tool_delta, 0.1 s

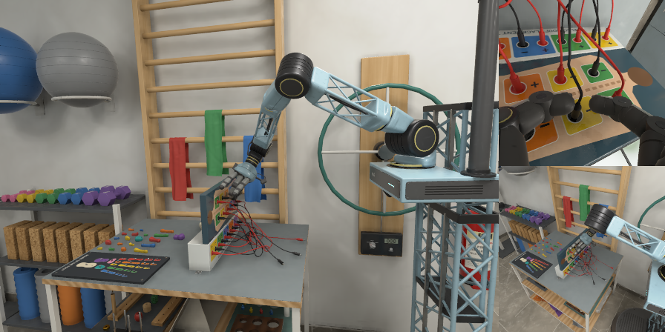R -94 343 1353, -52 79 -33, -7 -42 -90, 16, tips 0 -21 158, 30 124 157, 0 19 160, -30 125 157. Camera 1394, -1 15 99, 100 4 0

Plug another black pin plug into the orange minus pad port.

R524516471494510493499t500500500i500500500m500500500r500499500
